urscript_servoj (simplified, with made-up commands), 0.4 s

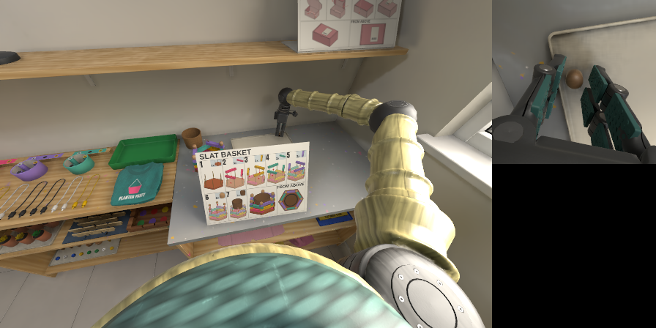R joints 94 54 72 72 -83 -77 -40, 860 -525 34, 0 0 -100, -84 55 0, 31. Torso joints 590. Base. Head -20 47. Camera 125 -28 658, 64 -23 -73, -34 -94 0
servoj([1.6453, 0.9493, 1.2529, 1.2623, -1.4487, -1.3412, -0.6986])
rq_move(184)
set_torso([0.590])
set_base([0.000, 0.000, 0.0000])
set_head([-0.3496, 0.8200])

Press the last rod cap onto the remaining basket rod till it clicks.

servoj([1.6456, 0.9481, 1.2529, 1.2609, -1.4476, -1.3417, -0.6991])
rq_move(252)
set_base([0.000, 0.000, 0.0001])
